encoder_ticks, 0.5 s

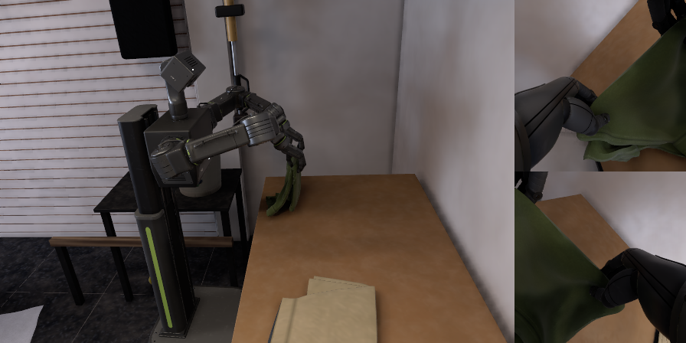R joints 108 -1 -109 101 68 -72 102, 454 125 195, -3 0 -100, 99 11 -4, 5, tips 16 35 102, 17 53 105, 3 52 104, -11 50 103, -23 49 92. L joints 103 80 -106 133 61 -65 58, 444 280 197, -4 0 -100, -100 4 4, 1, tips 15 -37 102, 16 -52 106, 3 -50 105, -11 -45 102, -23 -45 92. Torso joints 697. Base. Camera 565 -1321 888, -16 89 -43, 99 14 -8
3281,2033,813,3195,2827,1224,3214,5,16,35,102,17,53,105,3,52,104,-11,50,103,-23,49,92,3221,2954,844,3556,2739,1306,2702,1,15,-37,102,16,-52,106,3,-50,105,-11,-45,102,-23,-45,92,697,0,0,2048

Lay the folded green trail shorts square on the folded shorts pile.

3443,2062,836,3209,2982,1237,3157,0,16,57,91,17,37,99,4,45,102,-10,49,103,-23,49,92,3331,2932,931,3550,2888,1200,2664,0,16,-57,91,17,-35,99,4,-41,101,-10,-44,102,-23,-45,92,697,0,0,2048
